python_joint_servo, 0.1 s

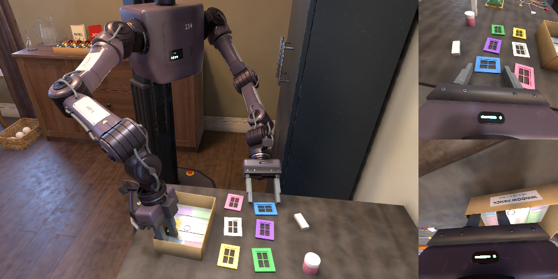R joints 58 57 -54 64 -72 -16 61, 596 -446 19, 28 5 -96, -42 91 -8, 34. L joints 45 1 -55 56 -17 -18 -143, 679 -162 16, 62 -62 -49, -71 -71 0, 70. Torso joints 662. Camera 1003 -705 609, -60 59 -53, 70 71 0
right.servo_j([1.008, 0.996, -0.943, 1.122, -1.265, -0.274, 1.069])
right.gripper.move(0.034)
left.servo_j([0.777, 0.010, -0.959, 0.971, -0.295, -0.318, -2.492])
left.gripper.move(0.070)
torso.move(0.662)

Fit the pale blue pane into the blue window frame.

right.servo_j([1.025, 0.971, -0.942, 1.077, -1.281, -0.257, 1.057])
left.servo_j([0.779, 0.006, -0.961, 0.959, -0.292, -0.310, -2.494])
